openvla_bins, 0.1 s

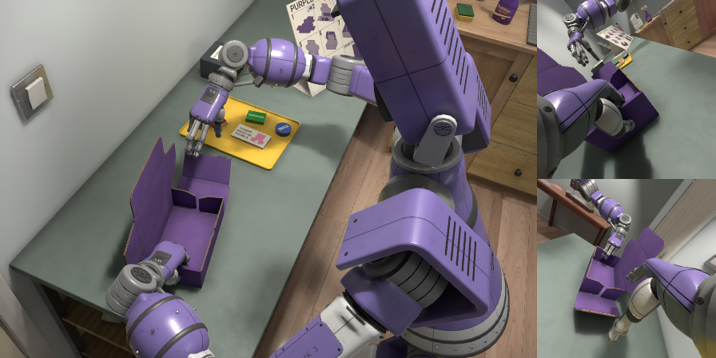R -156 -90 1187, -19 79 58, -44 46 -77, 96, tips 16 -12 123, 23 105 125, 7 105 125, -10 40 66. L -203 210 1063, -3 49 87, -31 82 -47, 3, tips 18 -38 123, 24 -57 125, 7 -56 123, -10 -44 55. Base. Camera 994, 8 -66 -75

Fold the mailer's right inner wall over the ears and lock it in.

130 125 132 129 125 125 255 128 130 128 128 126 128 128 127 128 128 128 128 128 128 128 128 128 128 0 128 128 128 128 128 128 128 128 128 128 128 128 128 128 128
